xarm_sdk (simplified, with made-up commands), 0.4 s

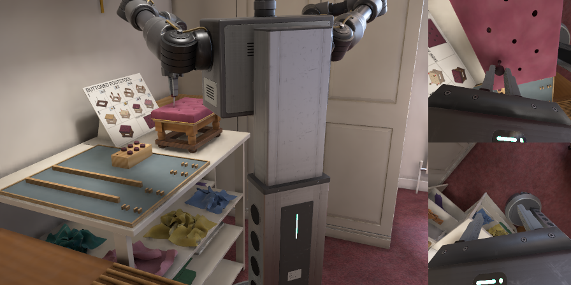R 429 -399 253, 0 0 -100, -93 -36 0, 75. L 593 165 234, -1 1 -100, -97 -24 0, 20. Base. Camera -1023 529 575, 89 -30 -33, -33 -94 -3
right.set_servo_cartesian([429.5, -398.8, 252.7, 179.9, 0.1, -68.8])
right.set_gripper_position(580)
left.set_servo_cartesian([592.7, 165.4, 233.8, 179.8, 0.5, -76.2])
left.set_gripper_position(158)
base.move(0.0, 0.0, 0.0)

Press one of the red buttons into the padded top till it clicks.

right.set_servo_cartesian([429.7, -398.7, 252.7, 179.9, 0.1, -68.8])
left.set_servo_cartesian([592.8, 165.7, 197.8, 179.8, 0.6, -76.1])
left.set_gripper_position(92)
